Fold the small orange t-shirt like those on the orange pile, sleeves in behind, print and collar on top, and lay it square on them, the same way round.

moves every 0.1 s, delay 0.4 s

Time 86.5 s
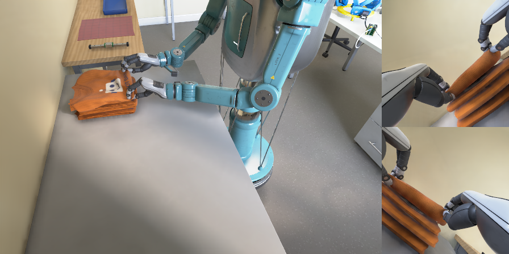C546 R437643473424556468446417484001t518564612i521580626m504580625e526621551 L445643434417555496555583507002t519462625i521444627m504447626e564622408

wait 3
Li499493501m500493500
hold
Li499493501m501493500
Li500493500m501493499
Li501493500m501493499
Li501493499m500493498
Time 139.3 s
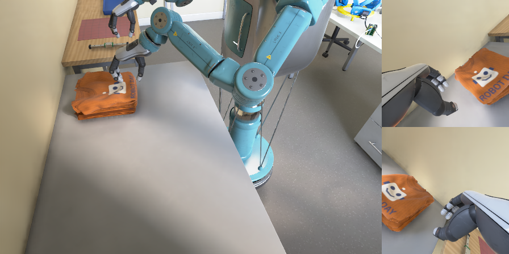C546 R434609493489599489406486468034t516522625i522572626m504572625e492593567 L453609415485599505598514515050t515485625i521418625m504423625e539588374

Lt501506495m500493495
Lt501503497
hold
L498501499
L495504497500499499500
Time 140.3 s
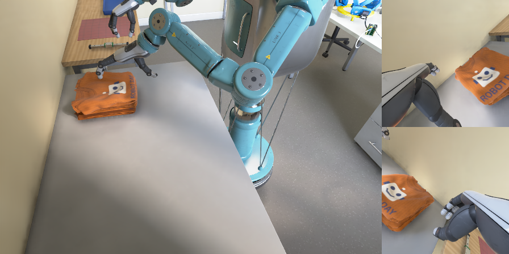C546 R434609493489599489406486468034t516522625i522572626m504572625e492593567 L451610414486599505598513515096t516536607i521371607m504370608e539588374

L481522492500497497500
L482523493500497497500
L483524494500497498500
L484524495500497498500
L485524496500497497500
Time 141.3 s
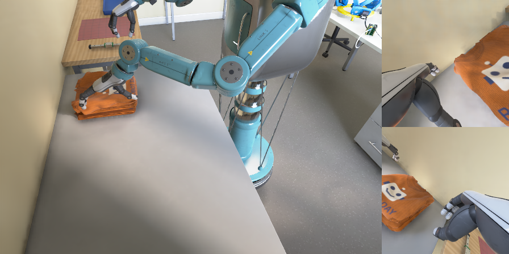C546 R434609493489599489406486468034t516522625i522572626m504572625e492593567 L434631408496600505597502525096t516536607i521371607m504370608e528590386

L493522504
L496517506
L498512507
L499507506
hold
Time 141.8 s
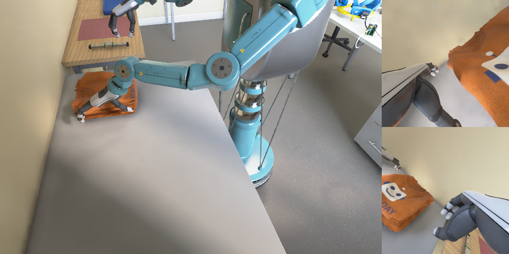C546 R434609493489599489406486468034t516522625i522572626m504572625e492593567 L428645407498600505596501526096t516536607i521371607m504370608e524592395

hold
L500500500
hold
hold
L500500501
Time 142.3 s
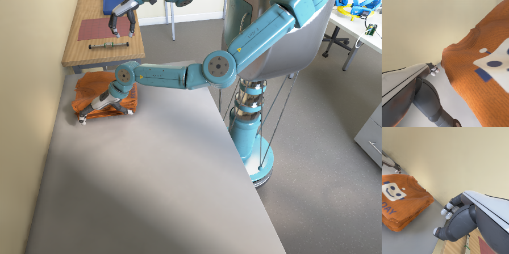C546 R434609493489599489406486468034t516522625i522572626m504572625e492593567 L427651410497600505596501526096t516536607i521371607m504370608e523593399

L499500502
L499500504
L499500505
L499500505
L499500505
L498500506
L498500506
L498500506
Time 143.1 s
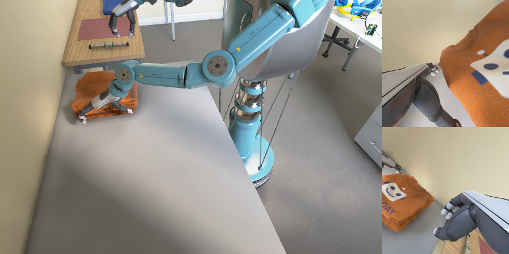C546 R434609493489599489406486468034t516522625i522572626m504572625e492593567 L426651412497600505596501526096t516536607i521371607m504370608e522593400

L499500506e497497501
L499500506
L498499505
L498500506
L499500506
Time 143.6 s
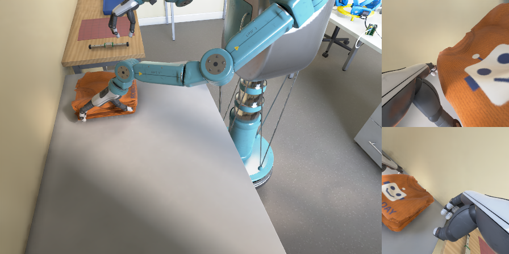C546 R434609493489599489406486468034t516522625i522572626m504572625e492593567 L426651414497600505596501526096t516536607i521371607m504370608e521593402

L499500506
L499500505
L498500505
L499500504
L499500503
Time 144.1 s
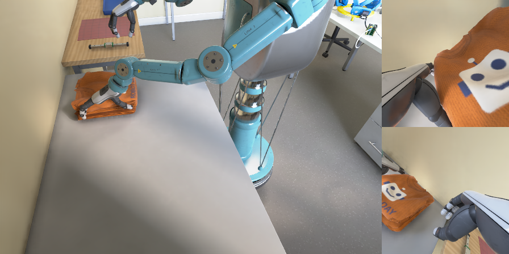C546 R434609493489599489406486468034t516522625i522572626m504572625e492593567 L425651418497600505596501527096t516536607i521371607m504370608e520592403

hold
hold
hold
hold
Lt500500499
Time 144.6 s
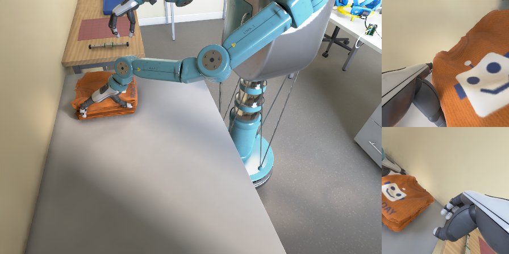C546 R434609493489599489406486468034t516522625i522572626m504572625e492593567 L424651420497600505596501526096t515537606i521371607m504370608e519592405

L500500501
L500500502
L499501503
L499501503t501499500
L499501503
L499501503499500500500
L499500503t502500501
L500500503i501500500
L500501503
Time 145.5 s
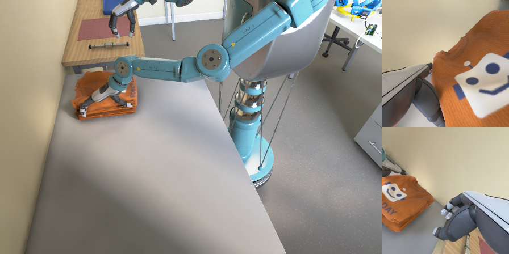C546 R434609493489599489406486468034t516522625i522572626m504572625e492593567 L424651421497600505596501526096t514537605i521370607m504370608e519591406

hold
hold
Li501500501
hold
hold
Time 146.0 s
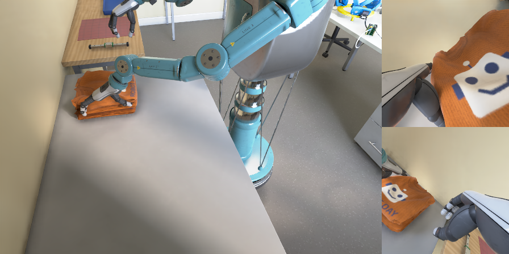C546 R434609493489599489406486468034t516522625i522572626m504572625e492593567 L424651422497600504596502526096t516536606i521370607m504370608e518591407

L500500498t500501499
L501500495
L502499492
L502499490
L502499488i499500500
L503500489
L503500489
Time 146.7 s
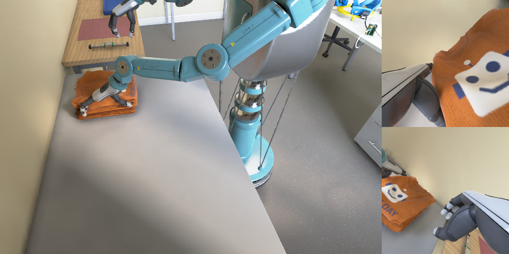C546 R434609493489599488406486468034t516522625i522572626m504572625e492593567 L424651421497600504596502526096t516537606i522370607m504370608e519592406

L503500489
L502499489501499499500
L502499489
L502499491500500500500
L502500494
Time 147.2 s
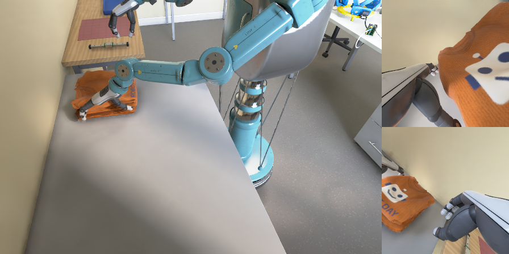C546 R434609493489599488406486468034t516522625i522572626m504572625e492593567 L425651415497600504596502526096t516537606i521370607m504370608e520592402

L501500496
hold
hold
hold
R501500500t499495499i499504500m500505500 L502495500
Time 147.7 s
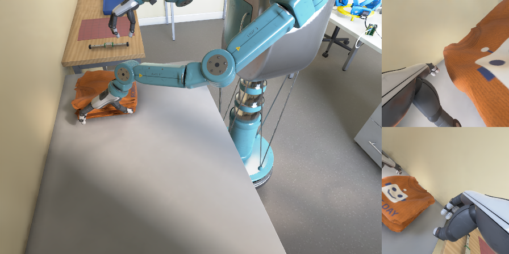C546 R434609493489599489406486468034t516522625i522572626m504572625e492593567 L427651411498600505596501527096t516537606i521370607m504370608e522592399

R503500500t499489499i499510500m500510500 L504489499
R504499501t500485500i500515500m500515500 L507482498
R505498501t500482500i500517500m500517500 L510477498
R506497501t500482500i500518500m500518500 L513472498
R507497502501500500500t500482499i500517499m500518500 L515470499
R507498502t500486498i500513498m500514500 L516470500500500500500e509495480
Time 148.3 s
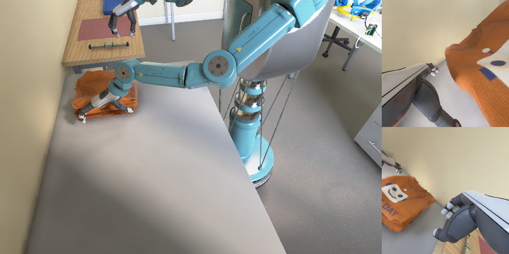C546 R434609493489599488406486468042t515518624i521576626m504576625e493593567 L427649410497600505596501527096t516537606i521370607m504370608e523592398

R507498502 L518471501500501501500e510494480
R507497502t500496499 L519472502500502501500
R507497502 L520473503500503502500
R507498501i500501500 L522474504500503502500
R507497501 L523474505500503503500
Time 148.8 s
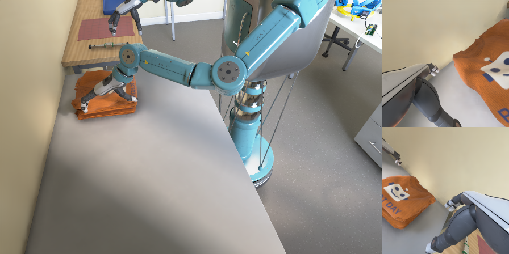C546 R437607494489599489406486468092t515494624i521601625m504601626e493594568 L433636410497600505596502527096t516537606i521370607m504370608e528591388

R507497501 L524475507500503503500
R507497502 L525476508500503502500
R507497502 L527477509500503502500
R507497502 L527478509500503503500
R506498502 L526480509500503502500
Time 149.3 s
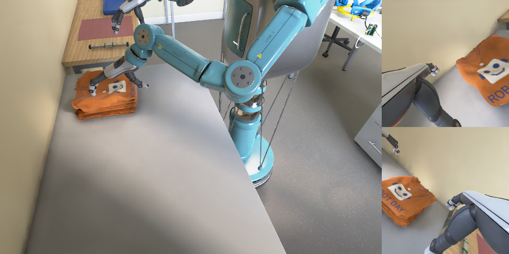C546 R441606495489599489406486468096t515488623i521606624m504606625e494594569 L445620411492600504597507523096t516537606i521370607m504370608e535590379

R505498501 L523484509500503501500
R504499501 L518489507500502501500
R503499500 L512492505500501501500
L506496503
R501500500 L502499501
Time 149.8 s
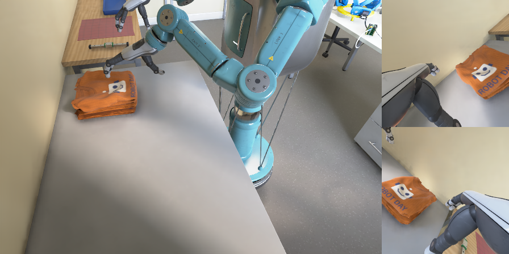C546 R445605496489599489406486468096t515488623i521606624m504606625e494594571 L459607416487599504598512517096t516537606i521370607m504370608e541589373

hold
R500500500
hold
hold
hold
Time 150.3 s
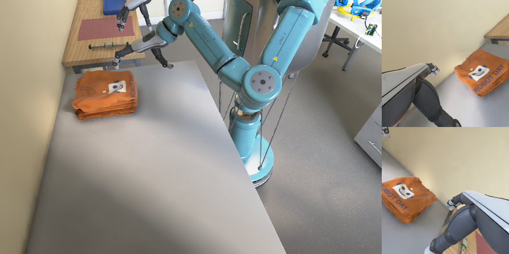C546 R446604496489599489406486468096t515488623i521606624m504606625e495594571 L465604418485599505598514515096t516537606i521370607m504370608e543588371

hold
hold
hold
hold
hold
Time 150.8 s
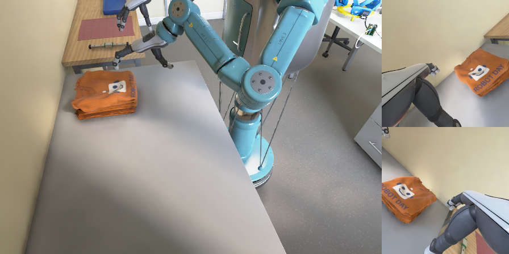C546 R446604496489599489406486468096t515488623i521606624m504606625e495594571 L465604418486599505598514515096t516537606i521370607m504370608e543588371

hold
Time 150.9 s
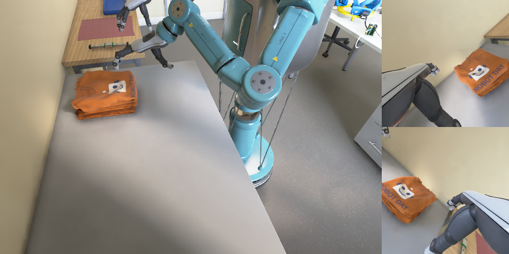C546 R446604496489599489406486468096t515488623i521606624m504606625e495594571 L465604418486599505598514515096t516537606i521370607m504370608e543588371

hold
hold
hold
hold
hold
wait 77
done
